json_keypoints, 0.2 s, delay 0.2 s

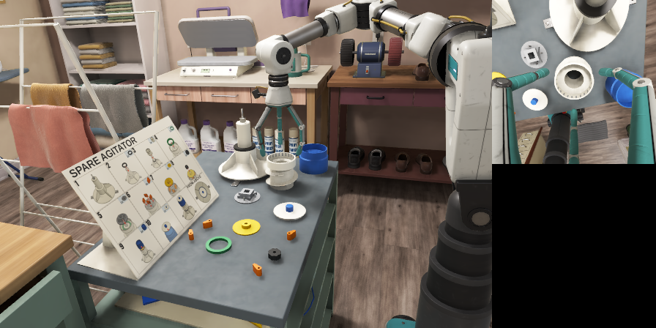R 501 -254 129, 0 0 -100, -71 -71 0, 110, tips 0 -61 200, 53 31 200, -53 31 200. Base. Camera 214 843 586, 32 -86 -41, -95 -32 -7
{"arm": {"points": [501.2, -254.0, 248.8, 547.5, -208.1, 128.9, 455.4, -299.9, 128.7], "thumb": [0.0, -61.3, 199.8], "index": [53.2, 30.9, 199.9], "middle": [-53.2, 30.8, 200.0]}, "base": [0.0, 0.0, 0.000]}

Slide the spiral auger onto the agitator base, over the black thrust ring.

{"arm": {"points": [500.4, -253.7, 240.2, 546.8, -207.3, 120.4, 454.3, -299.4, 120.0], "thumb": [0.0, -61.5, 199.8], "index": [53.1, 30.7, 199.9], "middle": [-53.5, 31.0, 199.9]}, "base": [0.1, -0.1, 0.000]}
